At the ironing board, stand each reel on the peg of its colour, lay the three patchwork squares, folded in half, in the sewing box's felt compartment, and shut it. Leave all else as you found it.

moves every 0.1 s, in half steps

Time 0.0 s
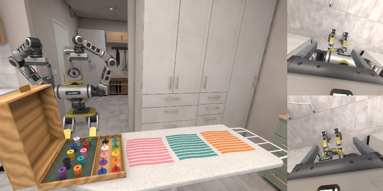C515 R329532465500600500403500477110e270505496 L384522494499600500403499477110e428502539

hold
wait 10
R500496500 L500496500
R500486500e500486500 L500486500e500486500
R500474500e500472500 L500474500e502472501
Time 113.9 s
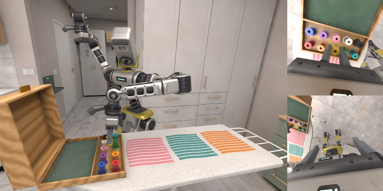C515 R401494469500600500425500566110e392467535 L463587379486599497475500597025e543523394

L531506508
L519510506
L508514503
L502516500
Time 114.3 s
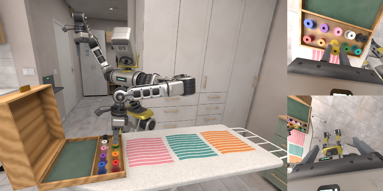C515 R401494469500600500425500566110e392467535 L469589380486599497475500597025e547525396

L500514498
L500510500
L500508500
L500506500
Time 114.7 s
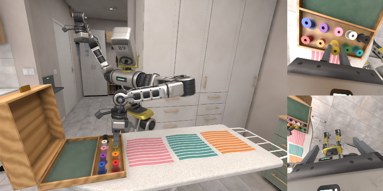C515 R401494469500600500425500566110e392467535 L470591380486599497475500597025e547526395

hold
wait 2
L500500500
L500504500
L500508498e500492500
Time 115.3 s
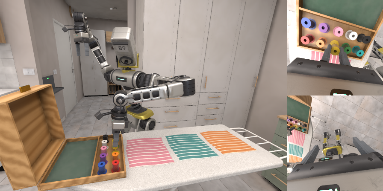C515 R401494469500600500425500566110e392467535 L470592380486599497475500597025e547526395

L502508498e500496500
L502508500
L502510500
L500512500
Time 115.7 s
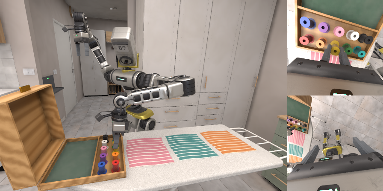C515 R401494469500600500425500566110e392467535 L470594380486599497475500597025e547526395

L498512500
L500512500
L500510500
L500510500
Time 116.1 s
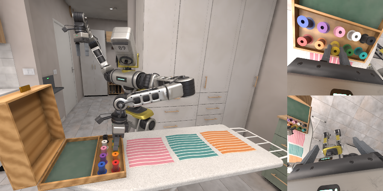C515 R401494469500600500425500566110e392467535 L470597380486599497475500597025e546526395

L500512500
L500512500
L500510500
L500510500
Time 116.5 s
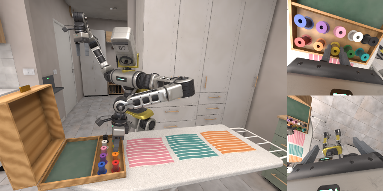C515 R401494469500600500425500566110e392467535 L470599380486599497475500597025e546527395

L500508500
L500504500
hold
hold
L500502500500502500510
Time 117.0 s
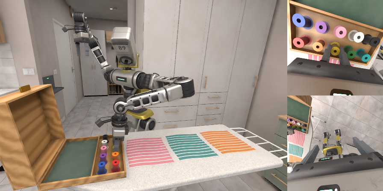C515 R401494469500600500425500566110e392467535 L470600380486599497475500597025e546527395

L500502500500502500509
hold
hold
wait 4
L500486500
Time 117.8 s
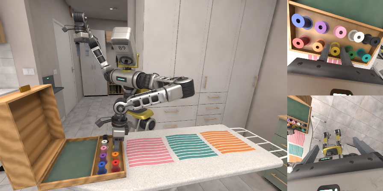C515 R401494469500600500425500566110e392467535 L470600380486599497476500597034e546527395

L500472500
L500466502
L500466502
L498466500
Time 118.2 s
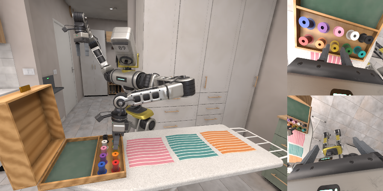C515 R401494469500600500425500566110e392467535 L470593380486599497476500597034e547526395

L496464503
L495460505499510494500e492482497
L493456507501520490500e479474493
L491454509500522488500
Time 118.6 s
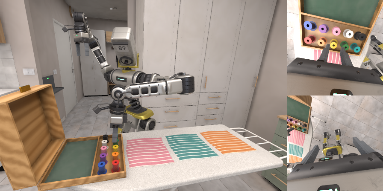C515 R401494469500600500425500566110e392467535 L469585381490599498483500599034e545523395

L489454511500524488500
L489452510502524488500
L489454510502522488500
L493472507501514492500
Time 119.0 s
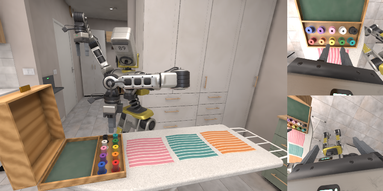C515 R401494469500600500425500566110e393467535 L466574383499600500501500600034e538517393

hold
hold
hold
B499500500
B490500500
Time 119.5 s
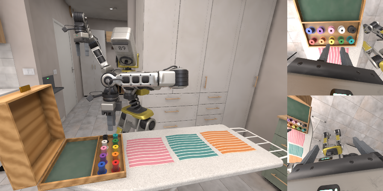C515 R401494469500600500425500566110e393467535 L466573384500600500503500600034e538517393

B475500500
B461500499
B454500499
B456500499
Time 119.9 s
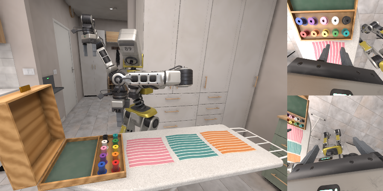C515 R411494480500600500425500566110e402467546 L476573395500600500503500600034e547517404

B467500500
B483500500
B497500503
B502500509
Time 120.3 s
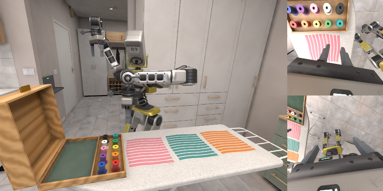C515 R418494487500600500425500566110e409467553 L482573402500600500503500600034e554517411

B502500518
B500500528
B500500536
L502500500 B500500543
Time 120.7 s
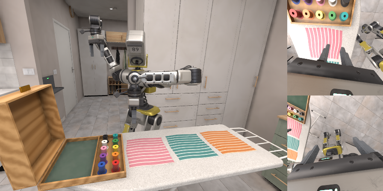C515 R421494481500600500420500560110e406467546 L492573401500600500495500600034e562517416

R500500498 B500500550
L502500500 B499500558
R502500500 B499500564
B500500568
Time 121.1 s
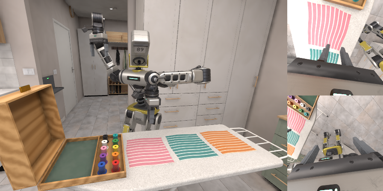C515 R429494469500600500411500545110e404467531 L513573403500600500478500597034e580517429

B500500572
R500500498 L500500500 B500500576
B500500579
B500500581
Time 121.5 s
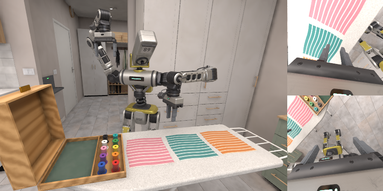C515 R444494455500600500403500524110e405467510 L541573410500600500456500590034e600517452

B500500581
B500500580
B500500579
B500500577
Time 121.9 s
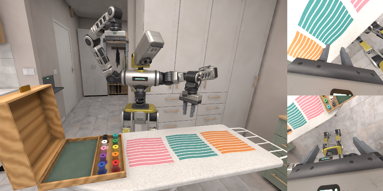C515 R460494446500600500400500502110e412467488 L565573423500600500438500578034e615517480

B500500574
B500500570
B500500565
B500500558
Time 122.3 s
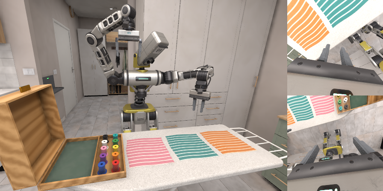C515 R479494441500600500402500480110e422467471 L585573442500600500422500562034e621517507

B500500552
B500500545
R498500501 B500500538
L499500498 B500500529
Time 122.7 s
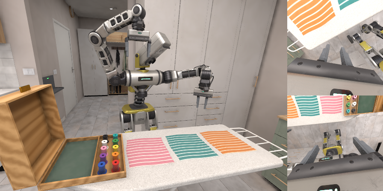C515 R493494439500600500407500464110e430467462 L598573458500600500412500548034e623517526

R497500500 B500500521
B500500512
L499500498 B502500505
B512500500
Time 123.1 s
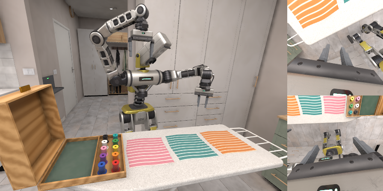C515 R496494439500600500408500460110e432467459 L601573462500600500410500545034e622517531

B528500499
B540500500
B544500501
B538500501
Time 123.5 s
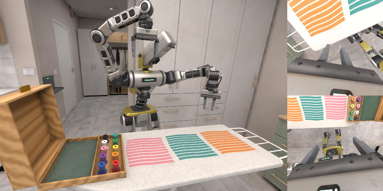C515 R502495425500600500408500460110e438467445 L607573448500600500410500545034e628517517

L499498503 B525500500
hold
hold
hold
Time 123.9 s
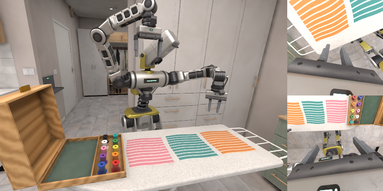C515 R505494419500600500408500460110e441467439 L609573442500600500410500545034e631517511

hold
hold
hold
hold
